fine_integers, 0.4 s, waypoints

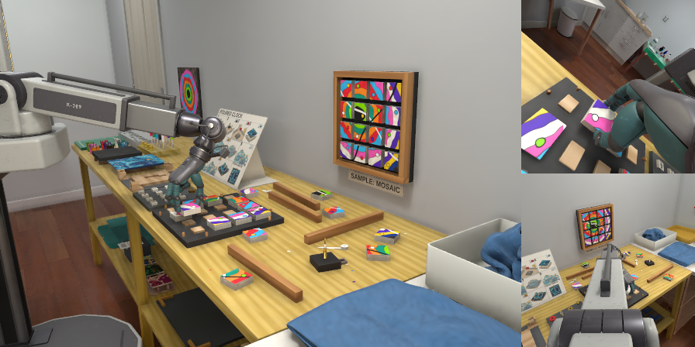R 503 -273 875, 0 0 -100, -93 -36 0, 46, tips 15 15 122, 23 77 123, 6 76 123, -8 29 65, -17 31 57. Base. Camera 448 -1498 1289, 21 94 -26, 97 -23 -4
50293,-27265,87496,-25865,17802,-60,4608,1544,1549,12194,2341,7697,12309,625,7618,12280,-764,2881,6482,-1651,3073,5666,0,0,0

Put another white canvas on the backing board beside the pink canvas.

50299,-27281,86272,-25688,18013,63,3144,1671,3984,11656,2248,6554,12195,554,6365,11975,-791,2912,6357,-1590,3072,5724,-4,22,0
